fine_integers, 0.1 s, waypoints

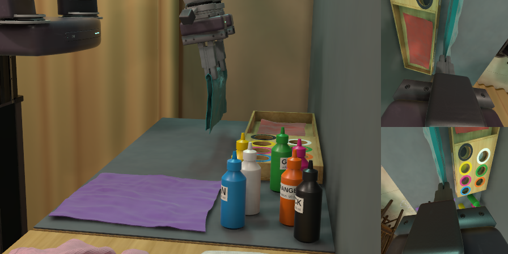R 509 -194 184, 18 0 -98, 98 0 18, 2. L 508 -36 185, 19 0 -98, -98 0 -19, 2. Base. Camera 685 -1446 337, -17 96 -21, 98 18 1
50860,-19419,18435,21271,21212,1917,230,50844,-3571,18517,-21224,21221,-2106,226,0,0,0

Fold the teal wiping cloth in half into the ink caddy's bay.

53282,-15936,18435,20991,20929,2456,49,53267,-88,18517,-20946,20963,-2437,0,-27,-31,-3
